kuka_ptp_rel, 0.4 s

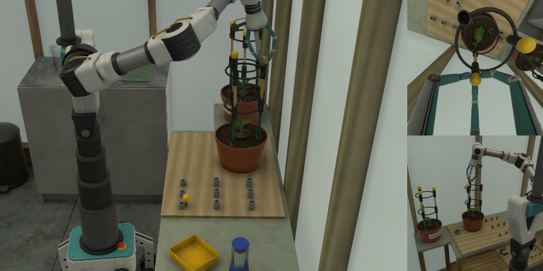R joints 116 22 -93 81 102 -89 -13, 686 -47 1277, 25 7 -96, 28 95 14, 22, tips 0 -16 199, 15 9 199, -16 9 199. Torso joints 424. Base. Camera 255 -1845 2074, 10 85 -52, 99 -11 0

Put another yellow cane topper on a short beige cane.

PTP_REL {A1 0.21, A2 -0.10, A3 -1.41, A4 0.13, A5 0.41, A6 1.28, A7 -0.05}
GRIP(7.0)
SET_thumb({thumb_x 0.0, thumb_y 2.1, thumb_z -1.0})
SET_index({index_x -3.1, index_y -1.8, index_z -2.0})
SET_middle({middle_x 3.1, middle_y -1.9, middle_z -2.0})
SET_torso({t1 -1.2})
